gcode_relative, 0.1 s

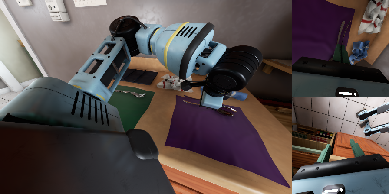R 418 -184 1005, 0 -1 -100, -96 29 0, 60. L 538 276 943, 44 41 -80, 61 52 60, 2. Base. Head 66 35. Camera 194 81 1179, 34 75 -57, 91 -41 0

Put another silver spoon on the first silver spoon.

T2 G91 G1 X0.3 Y1.1 Z-0.1 A1.7 B-2.4 C0.0 S4.2
